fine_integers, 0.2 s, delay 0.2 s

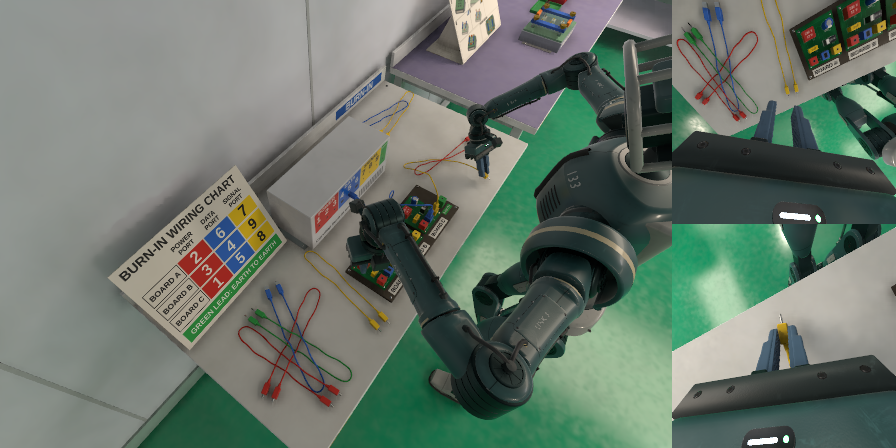R 329 -303 41, -47 13 -87, 26 96 0, 13. L 382 374 290, 7 -5 -100, -64 -77 -1, 22. Base. Camera 202 755 1055, 33 -46 -82, -80 -60 1
32874,-30252,4118,-3520,-26091,-920,1292,38198,37444,28964,29342,-10530,1235,2233,0,0,0

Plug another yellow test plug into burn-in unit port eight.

34355,-28236,14430,-186,-26500,-54,0,38191,37451,28965,29342,-10529,1237,2233,21,5,0
